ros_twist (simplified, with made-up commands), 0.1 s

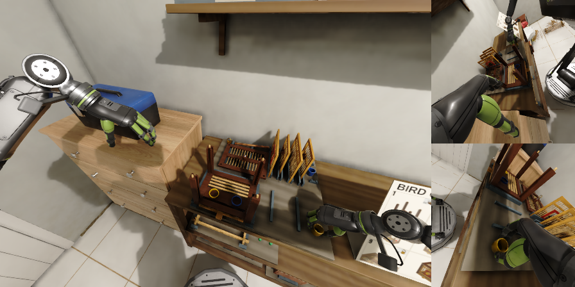R 259 -393 845, 0 -1 -100, 70 72 -1, 27, tips 15 26 124, 23 68 125, 6 67 125, -10 40 59, -21 40 53. L 452 225 1135, 0 0 -100, -1 100 0, 96, tips 15 12 123, 21 -106 124, 4 -106 125, -13 -107 122, -28 -104 102. Base. Camera 105 -7 1426, 74 -5 -67, -7 -100 0

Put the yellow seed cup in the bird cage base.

right_twist: {linear: {x: 0.025, y: 0.045, z: 0.101}, angular: {x: 0.00, y: 0.00, z: 0.00}}
right_gripper: {position: 0.012}
right_thumb: {thumb_x: 0.000, thumb_y: 0.000, thumb_z: 0.000}
right_index: {index_x: 0.000, index_y: 0.000, index_z: 0.000}
right_middle: {middle_x: 0.000, middle_y: 0.000, middle_z: 0.000}
right_ring: {ring_x: 0.000, ring_y: 0.000, ring_z: 0.000}
right_little: {little_x: 0.000, little_y: 0.000, little_z: 0.000}
left_twist: {linear: {x: 0.000, y: 0.000, z: 0.000}, angular: {x: 0.00, y: 0.00, z: 0.00}}
left_gripper: {position: 0.096}
left_thumb: {thumb_x: 0.000, thumb_y: 0.000, thumb_z: 0.000}
left_index: {index_x: 0.000, index_y: 0.000, index_z: 0.000}
left_middle: {middle_x: 0.000, middle_y: 0.000, middle_z: 0.000}
left_ring: {ring_x: 0.000, ring_y: 0.000, ring_z: 0.000}
left_little: {little_x: 0.000, little_y: 0.000, little_z: 0.000}
cmd_vel: {linear: {x: 0.000, y: 0.000}, angular: {z: 0.00}}
